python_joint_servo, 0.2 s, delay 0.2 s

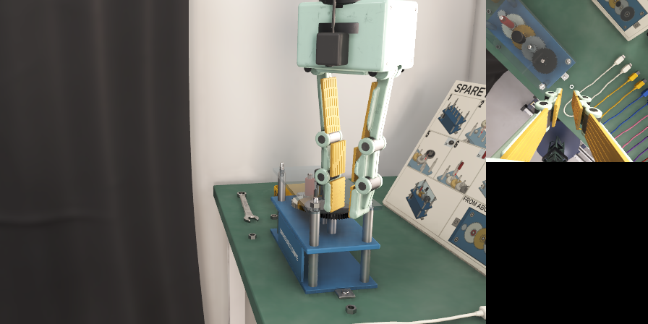R joints 54 38 109 0 33 -2, 454 -593 161, 0 0 -100, -79 -61 0, 24. Torso joints 202. Base. Camera -143 -348 370, 95 -17 -25, -18 -98 0
arm.servo_j([0.951, 0.657, 1.902, 0.005, 0.582, -0.043])
arm.gripper.move(0.024)
torso.move(0.202)
base.move(0.000, 0.000, 0.000)

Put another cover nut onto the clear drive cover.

arm.servo_j([0.970, 0.757, 1.928, -0.003, 0.460, -0.708])
